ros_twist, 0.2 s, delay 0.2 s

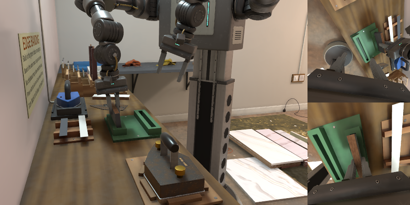R 516 -94 77, -9 4 -100, 81 -58 -10, 16. L 430 91 222, 8 -30 -95, 24 -92 31, 68. Camera 1179 590 367, -77 -58 -26, -60 80 1

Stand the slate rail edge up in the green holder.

right_twist: {linear: {x: -0.006, y: 0.000, z: -0.017}, angular: {x: -0.06, y: -0.07, z: -0.02}}
right_gripper: {position: 0.000}
left_twist: {linear: {x: 0.000, y: 0.000, z: 0.000}, angular: {x: 0.00, y: 0.00, z: 0.00}}
left_gripper: {position: 0.068}
